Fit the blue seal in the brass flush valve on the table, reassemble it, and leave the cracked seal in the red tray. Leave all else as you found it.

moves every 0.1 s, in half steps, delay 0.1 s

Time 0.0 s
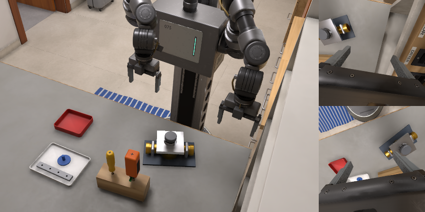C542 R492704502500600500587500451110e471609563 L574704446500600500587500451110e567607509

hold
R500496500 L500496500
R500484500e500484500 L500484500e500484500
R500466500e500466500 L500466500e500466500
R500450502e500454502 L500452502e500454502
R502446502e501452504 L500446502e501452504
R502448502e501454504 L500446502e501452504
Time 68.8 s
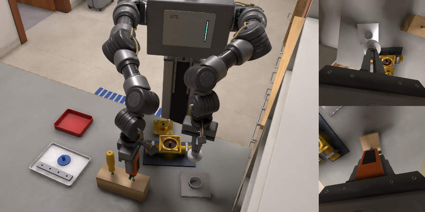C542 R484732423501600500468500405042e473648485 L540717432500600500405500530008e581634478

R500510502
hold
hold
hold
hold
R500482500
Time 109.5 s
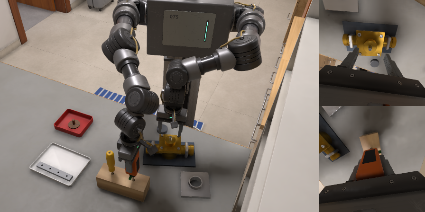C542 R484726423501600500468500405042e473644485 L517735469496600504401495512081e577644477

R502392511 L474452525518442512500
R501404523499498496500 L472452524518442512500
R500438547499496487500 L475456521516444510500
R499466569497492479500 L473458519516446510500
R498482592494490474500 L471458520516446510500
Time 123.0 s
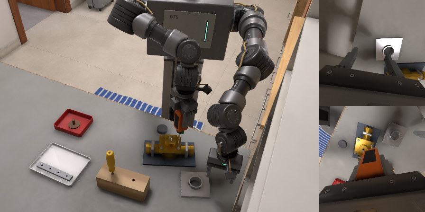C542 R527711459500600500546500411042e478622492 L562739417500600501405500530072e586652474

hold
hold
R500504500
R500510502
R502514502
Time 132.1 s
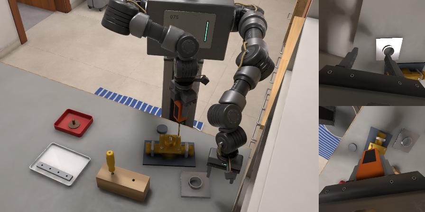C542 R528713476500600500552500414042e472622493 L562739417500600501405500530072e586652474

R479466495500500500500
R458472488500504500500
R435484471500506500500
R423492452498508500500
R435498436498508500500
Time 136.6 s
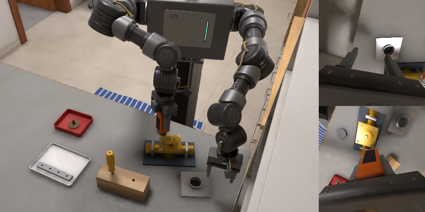C542 R511715460500600499547499412042e462624492 L562739417500600500405500530072e586652474

hold
hold
R500514498
R498508498
R498500498
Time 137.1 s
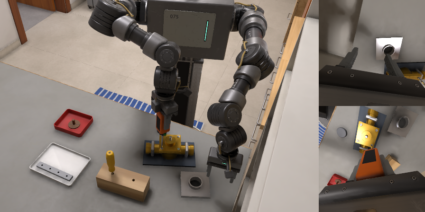C542 R511715460500600499548499412042e462624492 L562739417500600501405500530072e586652474

R498496498500498498500
R500492500500490498500
R500486500500490500500
R502480502
R502486502
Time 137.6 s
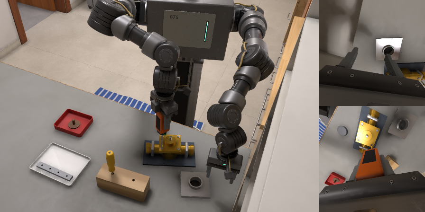C542 R510713459500600500552500415042e462623493 L562739417500600501405500530072e586652474

hold
hold
R498484498500502500500
R495468495500504500500
R484462480500514500500
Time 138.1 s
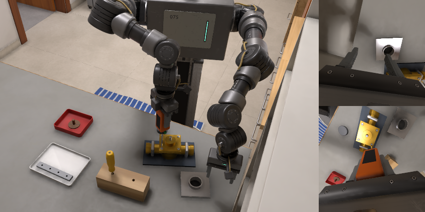C542 R510708458500600500551500414042e462621494 L562739417500600501405500530072e586652474

R473470465500526500500
R462486450500536500500
R457500443500540500500
R456508441498540500500
R458508441498540500500
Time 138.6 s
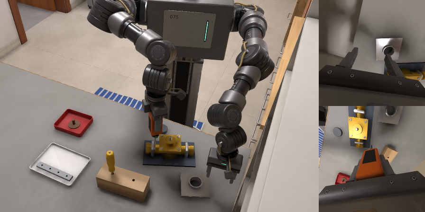C542 R500707445501600500520500402042e462622493 L562739417500600501405500530072e586652474

R457506443500540500500
R457504443500540500500
R458506441498540502500
R458506441498540502500
R457508443500540500500
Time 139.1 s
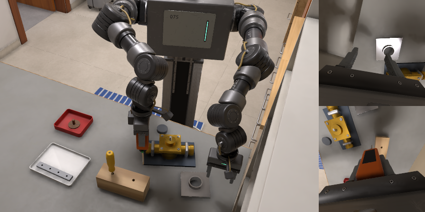C542 R490709431500600500488500401042e467629490 L562739417500600501405500530072e586652474

R461508446500538500500
R474514461500526502500
R486518478498514502500
R494514492
hold
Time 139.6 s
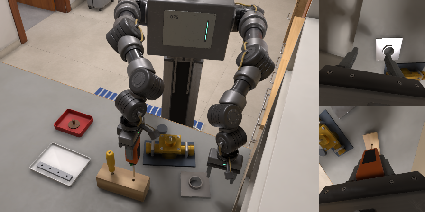C542 R484713423500600500468500405042e476638487 L562739417500600501405500530072e586652474

hold
hold
hold
hold
R500512502
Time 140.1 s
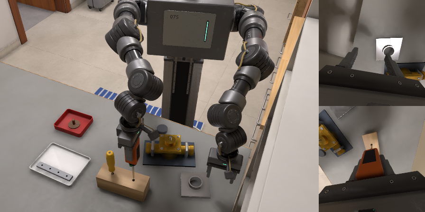C542 R484713423500600499468499405042e476638487 L562739417500600501405500530072e586652474

R499532504
R499552506
R499562504
R500562500
R500556500
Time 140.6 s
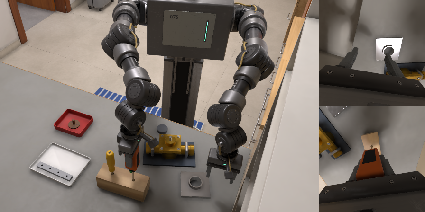C542 R484727423500600499468499405042e472645485 L562739417500600501405500530072e586652474

R500540502
R500524502500500500522
R500510502
hold
hold
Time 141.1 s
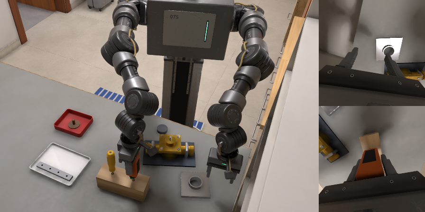C542 R484732423501600499468500405064e472649485 L562739417500600501405500530072e586652474

hold
hold
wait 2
R500486500 L490506508
R502470500 L476514517e498512498
R500442500 L454528533
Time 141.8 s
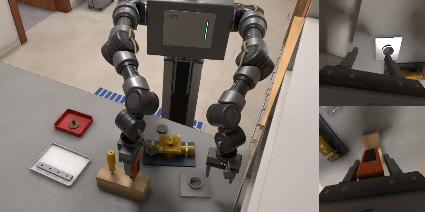C542 R484728423500600499468500405064e472647485 L559741419500600500405500530072e586653474

R500420502 L439538544
R500406502 L429544550
R501410506 L435544545
R499430520e484438515 L456540531
R497452540502500500516e446432523 L478532514
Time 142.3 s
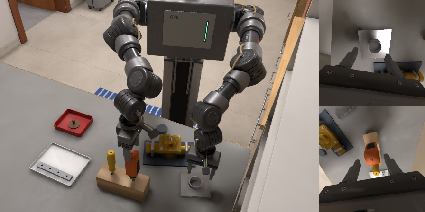C542 R484709425500600499468499405064e473634488 L545751429500600501405500530072e580659474

R496464565 L493518503
R495468577e412438535 L498508502
R495474567e431452532
R498484547
R501494523
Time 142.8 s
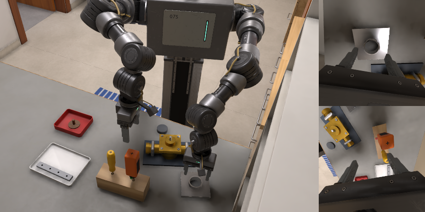C542 R483702440500600499468500405080e455620495 L544753429500600500405500530072e580661475

hold
L500500500
hold
hold
hold
